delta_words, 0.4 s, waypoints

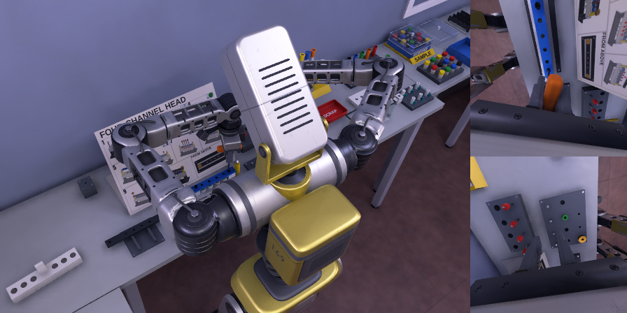R 183 1044 1051, 0 100 0, 56 0 -83, 27. L 11 1025 874, 0 100 0, -21 0 98, 15. Base. Camera 1216, 2 76 65, 100 -3 0

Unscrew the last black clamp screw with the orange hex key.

R left 1 L right 1 down 1 near 2 ccw 55 close 15 B499500500
